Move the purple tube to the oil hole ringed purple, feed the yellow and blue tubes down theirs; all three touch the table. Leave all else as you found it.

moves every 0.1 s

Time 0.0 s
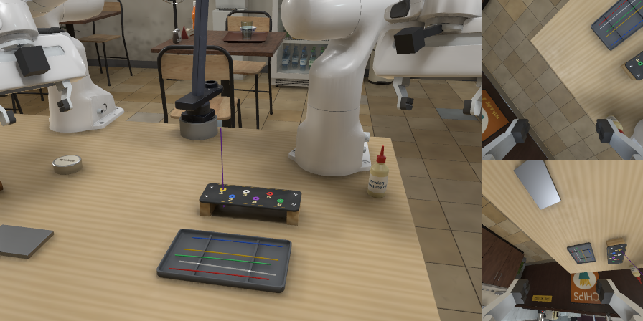C525 R422556410533589469559506581080e392448519 L565550393486593467438518576080e525452505

hold
R500500500500499500500
R501500500499498501500
R504500502497493502500
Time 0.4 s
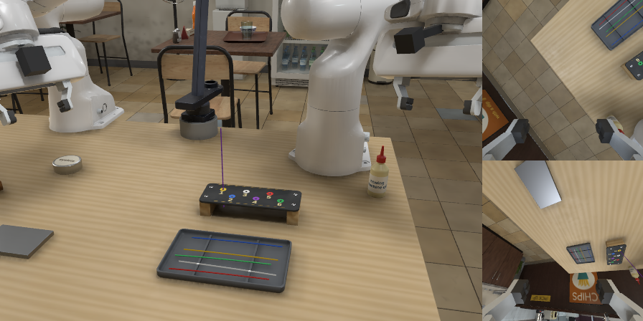C525 R422556410533589469556508582080e393448519 L565550393486593467437518576080e525452505

R509500504494485504500
R514500506490476507500
R521500509487467509460
R528500512484460511460
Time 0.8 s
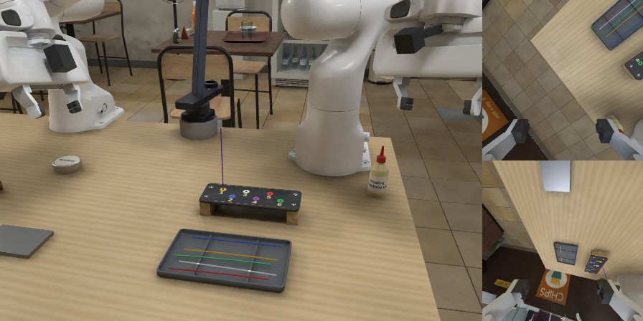C525 R429556413536588469516527595075e393448520 L565550393486593467437518576080e525452505

R533500514481457513460
R537501516479455514460
R539501517479455514469
R540502517479455514500
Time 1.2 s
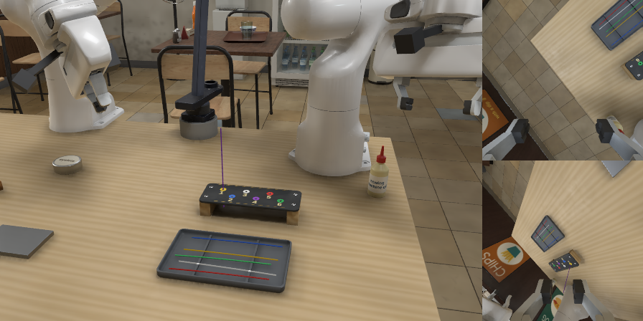C525 R446556420540585467448551568022e396448522 L565550393486593467437518576080e525452505

R540503517478455514500
R539504517478456514500
R538504516478458514500
R537505515478460513500
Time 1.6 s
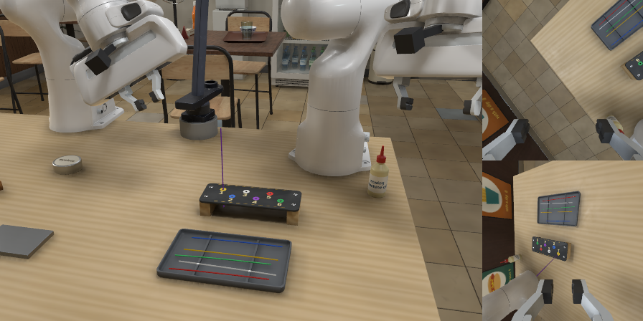C525 R463558427545583467412548500022e401449521 L565550393486593467437518576080e525452505

R536506515478461513500
R533507515478463512500
R530508513480466511500e517507497
R527509511481468511500
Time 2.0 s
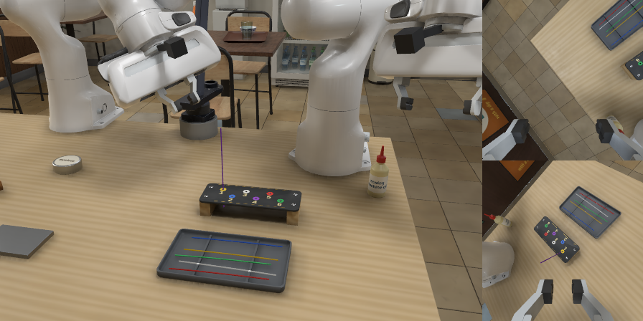C525 R477561434549580466422522441022e407451520 L565550393486593467437518576080e525452505

R524510510481470511500
R519512509482472510500
R517513508483473510500e519508501
R513512506484475509500e519507505
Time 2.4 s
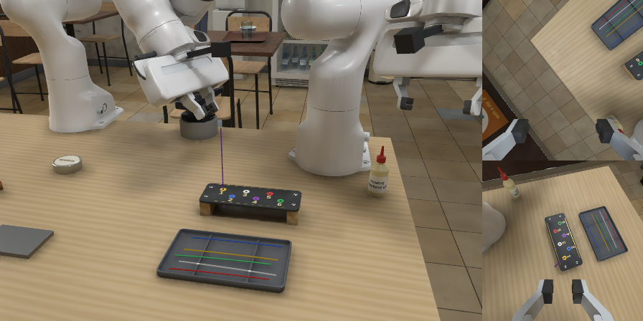C525 R486566438551579465454491412022e414455518 L565550393486593467437518576080e525452505

R510511504486478507500
R504508501490486505500
R503505502495493503500
R501502501498497501500
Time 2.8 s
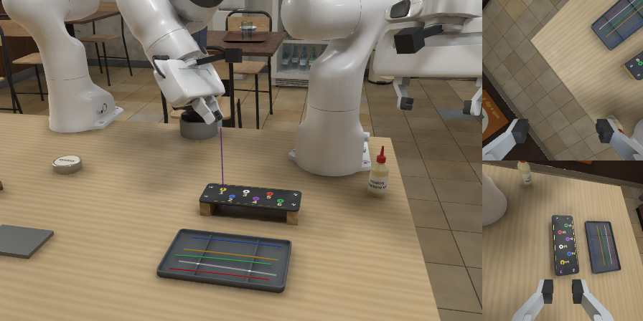C525 R487569438553577465472476407022e419457519 L565550393486593467437518576080e525452505

R500501500
hold
hold
R500501499
R501504498
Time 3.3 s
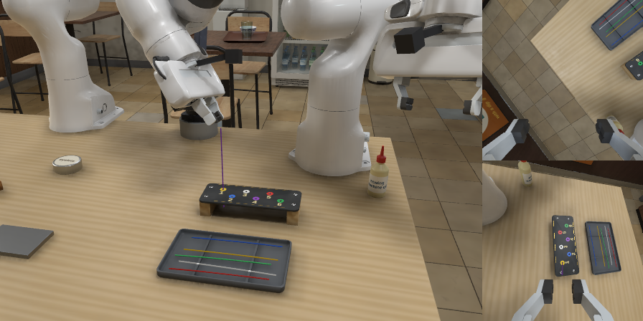C525 R488569438553577465473476407022e419457519 L565550393486593467437518576080e525452505

R503508497
R504511496
R505512496
R505512496
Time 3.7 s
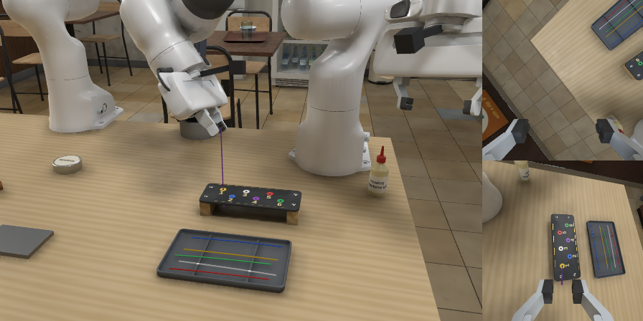C525 R489574436553577465473476407022e423460517 L565550393486593467437518576080e525452505

R505508497
R502505498
R501502499
hold
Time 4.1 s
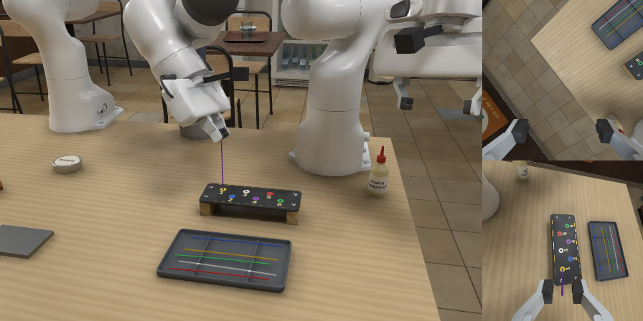C525 R490576436553577465473476407022e425462516 L565550393486593467437518576080e525452505

hold
R500500500500500500478
hold
hold
hold
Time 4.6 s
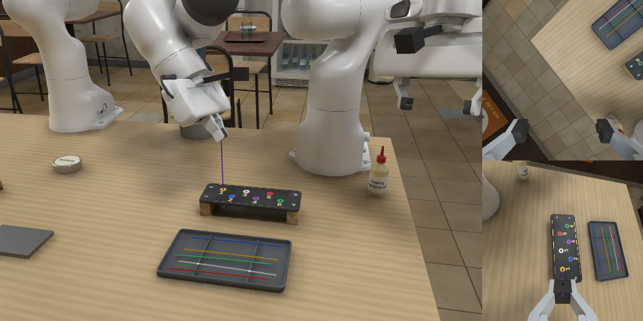C525 R490576436553577465473476407000e425462516 L565550393486593467437518576080e525452505

R500499500
R500497500
R500494501
R499487503
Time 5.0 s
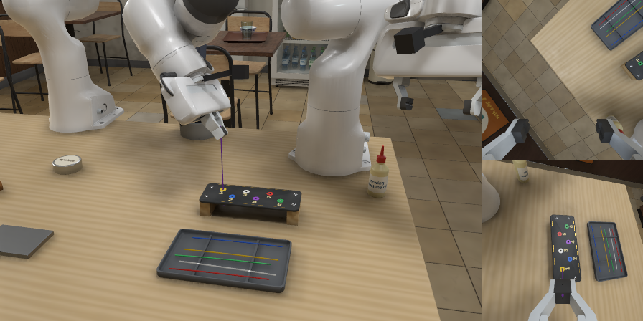C525 R490575436553577465473476407000e424461516 L565550393486593467437518576080e525452505

R499481505
R500477505
R501478505501500500500
R504479499504499499500
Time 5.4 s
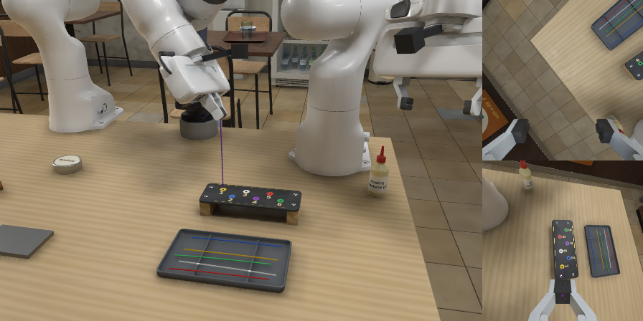C525 R490566438553577466473477407000e418456519 L565550393486593467437518576080e525452505

R507481493506499498500
R512487486507499497500
R516493480508499497500
R515498476508499497500
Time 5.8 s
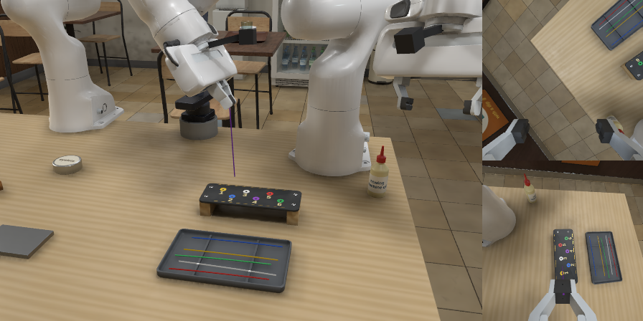C525 R495560432556579475474489404000e416456518 L565550393486593467437518576080e525452505

R515500476507499497500
R514504478506500497500
R512507481505500497500
R508507489
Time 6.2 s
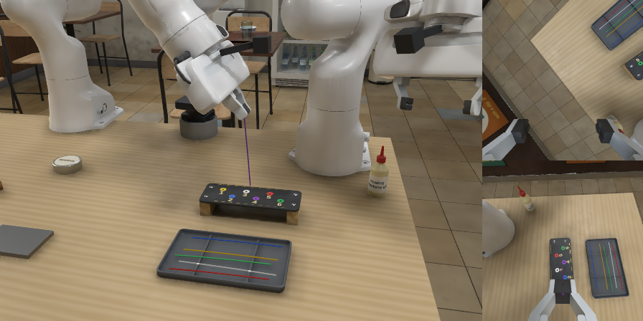C525 R501562423559579484474500403000e420461511 L565550393486593467437518576080e525452505

R503505495
R502502499
hold
hold
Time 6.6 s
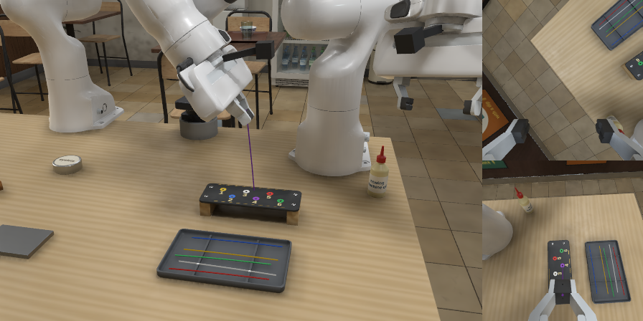C525 R502563422559579484474500403000e421462510 L565550393486593467437518576080e525452505

hold
R501501500
R501503500
R501506500
R501508500
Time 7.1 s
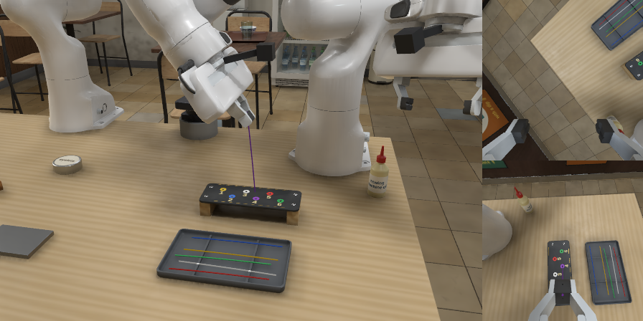C525 R503564422560579484474500403000e422463510 L565550393486593467437518576080e525452505

R502509500
R501509500
R501509500
R501510500
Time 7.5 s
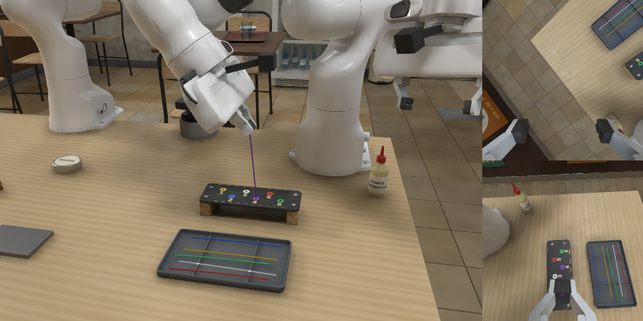C525 R503568422560579484474500403000e423465508 L565550393486593467437518576080e525452505

R503512501
R506512501
R508511502
R508510503e509507500
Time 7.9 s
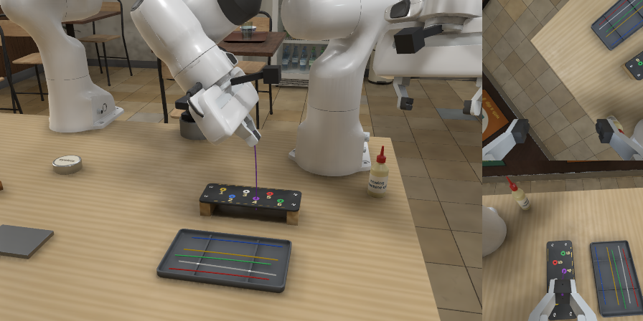C525 R505573422559579484474500403000e426468506 L565550393486593467437518576080e525452505

R508507503
R506505502
hold
hold
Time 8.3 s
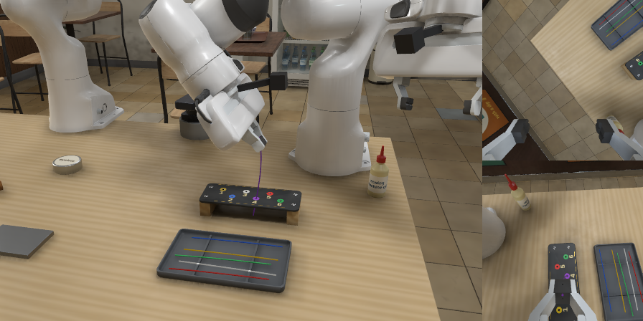C525 R508575423560579484474500403000e428469506 L565550393486593467437518576080e525452505

hold
R500500500500500500518
hold
hold
hold
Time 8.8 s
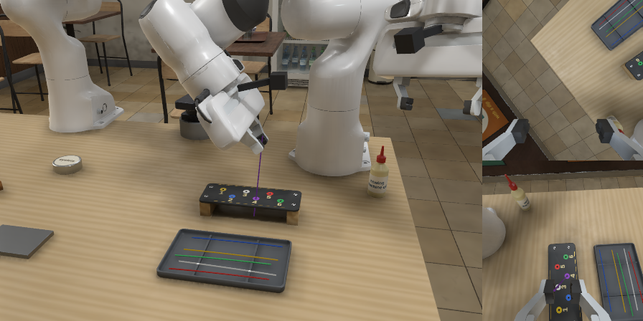C525 R508575423560579484474500403018e428469506 L565550393486593467437518576080e525452505

R500498500
R499495500
R497491501
R495486501501501500500
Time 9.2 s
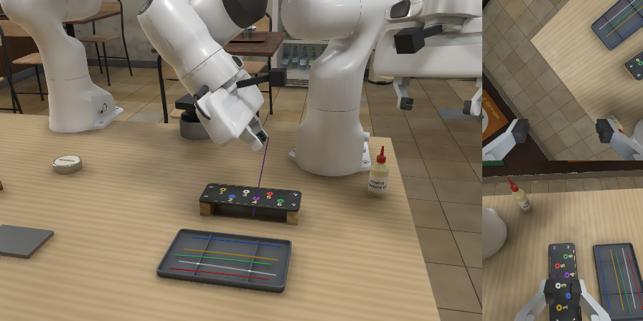C525 R507573423560579484474500403018e427468507 L565550393486593467437518576080e525452505

R493484499504504499500
R491486496508510498500
R489492491515519497500
R487497485521527494500
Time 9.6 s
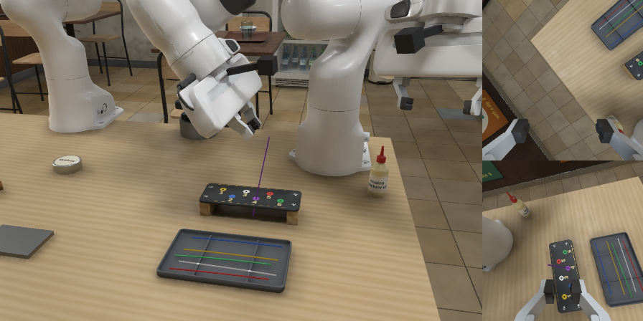C525 R504568422559579485459513410018e424465509 L565550393486593467437518576080e525452505

R484502479526534493500
R480506474530538493500
R480509473531540492500e503509489
R478513472531541492500e504512488
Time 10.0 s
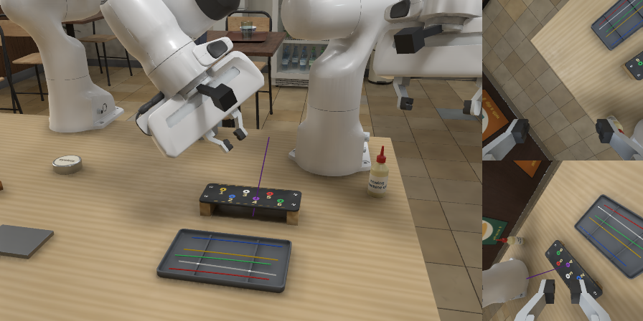C525 R495570411560579486423550460018e424468504 L565550393486593467437518576080e525452505

R480517475531540492490e504514486
R480520475531540492500
R482523477531540493500
R484526479531540493500
